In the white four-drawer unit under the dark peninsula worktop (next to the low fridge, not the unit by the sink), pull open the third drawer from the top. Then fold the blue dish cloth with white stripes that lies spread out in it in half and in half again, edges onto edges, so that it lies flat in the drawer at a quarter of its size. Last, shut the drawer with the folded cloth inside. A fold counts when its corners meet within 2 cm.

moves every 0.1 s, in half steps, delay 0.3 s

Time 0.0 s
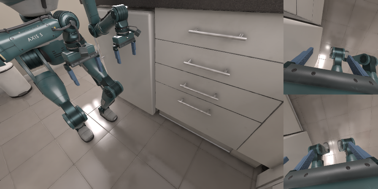C542 R436580364500600500437500422110e387529308 L473587415500600501437500422110e424558466

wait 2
L504502494
L509508487
L517512479502502499500
L521514470
L528518462504502498500
L533520453505502497500
L539520446505504497500
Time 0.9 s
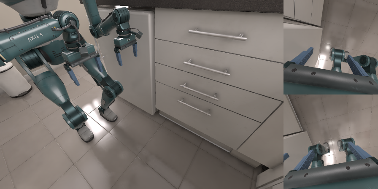C542 R436580364500600500437500422110e387529308 L476589411500600501436501423110e427558463

L543518442506504495500
L550516437507504492500
L554512432509506491500
L560508430511508490500
L565502431512508488500e567478435
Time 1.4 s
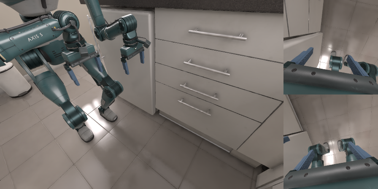C542 R436580364500600500437500422110e387529308 L487594396504600508434509425110e439559449

L568494434513506485500e567470437
L575486438516506482500e564464434
L578478441517506479500e561456433
L580468449517506479500e558450437
L582458454517504476500e555444438
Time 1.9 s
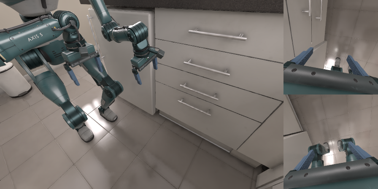C542 R436580364500600500437500422110e387529308 L505594378517596520431527432110e457552431

L582452463519504475500e550442443
L583444474517502476500e546440447
L582436481517500474500e539438452
L580432486517500474500e535436457
L574430493517498476500e530436461
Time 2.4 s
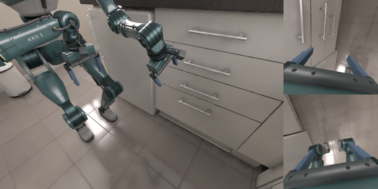C542 R436581364500600500437500422110e387529308 L527582367538585536438552442110e471536414

L569430500516496477500
L560432505513496481500
L552436506511496481500
L541444507510498484500
L533454509507498488500
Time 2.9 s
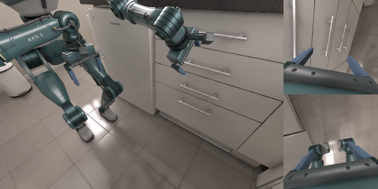C542 R436581364500600500437500422110e387529308 L547563366554569549453572450110e479519404

L524464509505498491500
L516476506504498494500
L508490503
hold
hold
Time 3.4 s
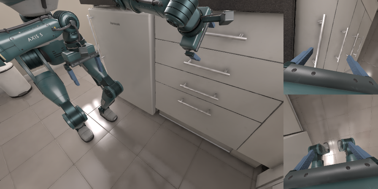C542 R436580364500600500437500422110e387529308 L555551368559560554462580454110e481512401

hold
R500506500 L500506500
R500516500e500516500 L500516500e502512499
R500528500e500530500 L500526500e503528501
R500536500e500538500 L500536500e503538501
R500544500e500540500 L500546500e499538498
R500552500e498544501 L500552500e497538495
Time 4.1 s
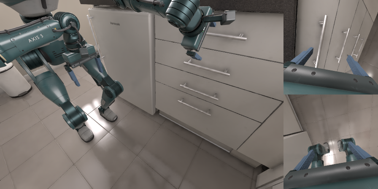C542 R436583364500600500437500422110e387532308 L555553368559559554462580454110e481514400

R500546500e498544501 L499546498e498540496
R500540500e500542500 L500540500e499542498
R500538500e500540500 L500540500e500540500
R500538500e502538499 L500538500e500540500
R500540500e500540500 L500538500e500540500
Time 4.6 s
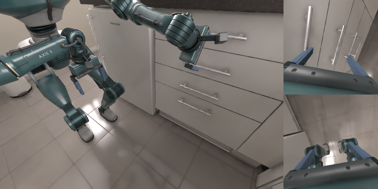C542 R436595364500600500437500422110e387544308 L555566368560559554462580454110e481525400

R500538500e500540500 L500540500e500540500
R500540500e500540500 L500540500e500538500
R500540500e500538500 L500538500e500538500
R500538500e500538500 L500536500e500538500
R500538500e500538500 L500538500e500538500
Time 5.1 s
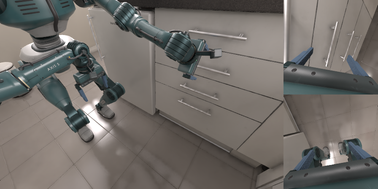C542 R436606364500600500437500422110e387554308 L555577368559559554462580454110e481536400

R500536500e502538499 L500538500e500538500
R500536500e502538499 L500538500e500538500
R500538500e500540500 L500538500e500538500
R500540500e500540500 L500540500e500538500
R500540500e500540500 L500540500e500540500
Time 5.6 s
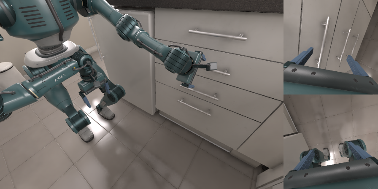C542 R436616364500600500437500422110e387565308 L555587368559559554462580454110e481546400

R500538500e502540499 L500538500e500540500
R500534500e502538499 L500534500e501540502
R500526500e503534496 L500526500e504540505
R500516500e504524498 L500518500e504528503
hold
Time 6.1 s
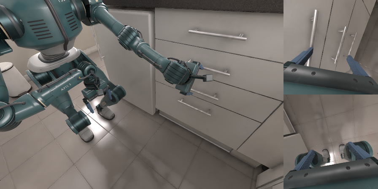C542 R436627364500600500437500422110e387575308 L555598368559559554462580454110e481557400

R500502500
hold
hold
hold
R510498493503502496460 L501504502500500500460
